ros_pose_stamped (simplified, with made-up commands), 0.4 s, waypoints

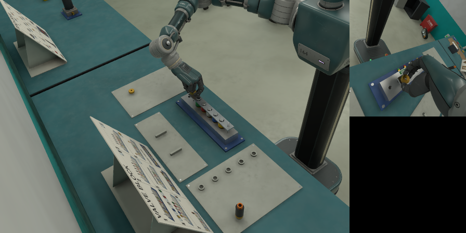R 454 -239 894, 0 0 -100, -51 86 0, 18, tips 16 29 124, 24 64 125, 6 62 124, -10 43 56, -22 42 51. Base. Camera 957 577 1733, -31 -63 -71, -84 54 -11
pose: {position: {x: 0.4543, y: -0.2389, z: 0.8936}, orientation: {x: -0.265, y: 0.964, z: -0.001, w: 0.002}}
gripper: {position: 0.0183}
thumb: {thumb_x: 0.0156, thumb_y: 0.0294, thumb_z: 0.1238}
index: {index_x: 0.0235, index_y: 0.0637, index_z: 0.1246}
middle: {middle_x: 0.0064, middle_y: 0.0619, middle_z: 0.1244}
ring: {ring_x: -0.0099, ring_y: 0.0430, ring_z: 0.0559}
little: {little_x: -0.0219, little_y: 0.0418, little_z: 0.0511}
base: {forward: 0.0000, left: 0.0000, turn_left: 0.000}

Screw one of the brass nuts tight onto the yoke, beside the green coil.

pose: {position: {x: 0.4536, y: -0.2398, z: 0.8943}, orientation: {x: 0.122, y: 0.993, z: 0.003, w: 0.004}}
gripper: {position: 0.0032}
thumb: {thumb_x: 0.0188, thumb_y: 0.0457, thumb_z: 0.1187}
index: {index_x: 0.0229, index_y: 0.0562, index_z: 0.1224}
middle: {middle_x: 0.0061, middle_y: 0.0545, middle_z: 0.1214}
ring: {ring_x: -0.0100, ring_y: 0.0433, ring_z: 0.0557}
little: {little_x: -0.0215, little_y: 0.0418, little_z: 0.0512}
base: {forward: -0.0001, left: 0.0000, turn_left: 0.000}
